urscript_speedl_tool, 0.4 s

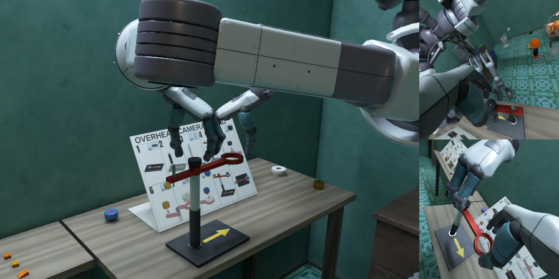R 65 362 1044, 0 100 0, -97 0 25, 71, tips 22 11 154, 34 103 155, 9 103 155. L -37 333 936, 0 100 -1, -97 0 24, 55, tips 21 -20 153, 34 -96 155, 9 -96 154. Camera 627, 0 31 95, 100 -1 0

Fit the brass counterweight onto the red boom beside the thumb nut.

speedl(in_tool([-0.150, -0.094, -0.047, 0.00, 0.00, 1.07]), a=5) # right
rq_move(116) # right
set_thumb([-0.002, 0.002, 0.000]) # right
set_index([0.000, -0.008, 0.000]) # right
set_middle([0.000, -0.005, 0.000]) # right
speedl(in_tool([0.138, 0.024, -0.135, 0.00, 0.00, -1.06]), a=5) # left
rq_move(126) # left
set_thumb([0.000, 0.000, 0.000]) # left
set_index([0.000, 0.000, 0.000]) # left
set_middle([0.000, 0.000, 0.000]) # left
